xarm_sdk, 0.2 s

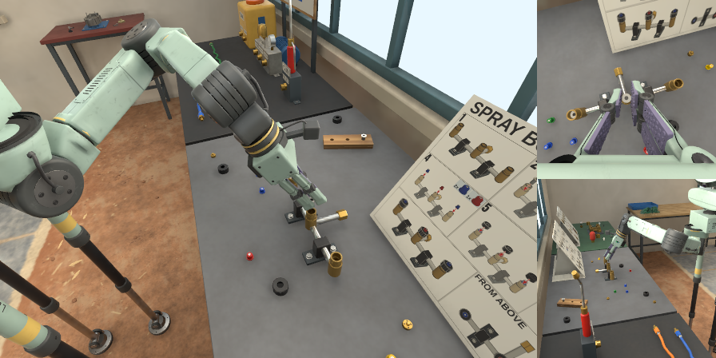R 710 -116 924, 50 -12 -86, -23 -97 0, 14. Base. Camera 575 -465 1313, 12 73 -68, 97 -23 -8
arm.set_servo_cartesian([710.3, -116.2, 924.5, 179.9, -31.0, -13.4])
arm.set_gripper_position(98)
base.move(0.0, 0.0, 0.0)

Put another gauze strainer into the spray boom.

arm.set_servo_cartesian([710.2, -116.4, 923.1, 179.9, -31.0, -13.5])
arm.set_gripper_position(66)
base.move(-0.1, -0.2, 0.0)
